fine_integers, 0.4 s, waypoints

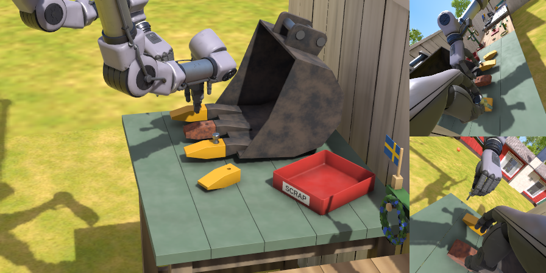R 480 -60 117, 0 0 -100, 59 81 0, 60, tips 15 10 125, 24 84 125, 5 85 125, -14 84 122, -36 85 110. L 504 105 132, 5 -12 -99, 5 99 -12, 2, tips 16 -38 123, 22 -62 125, 5 -48 124, -11 -51 122, -29 -52 110. Base. Camera -770 -1223 879, 66 60 -45, 67 -74 0
47991,-5960,11720,9731,29843,-13,5980,1462,960,12454,2386,8393,12540,500,8486,12513,-1413,8446,12179,-3607,8524,10967,50353,10471,13188,728,30835,-1896,158,1572,-3849,12342,2177,-6183,12529,500,-4830,12445,-1106,-5053,12194,-2903,-5170,10955,0,0,0

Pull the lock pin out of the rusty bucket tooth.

47967,-5966,11713,9732,29854,-9,6002,1456,916,12455,2349,8402,12537,500,8543,12532,-1454,8495,12177,-3557,8517,10970,51276,10214,12789,321,30811,-2018,0,1614,-4073,12259,2176,-5769,12414,500,-4906,12398,-1114,-5045,12195,-2922,-5160,10955,12,7,1
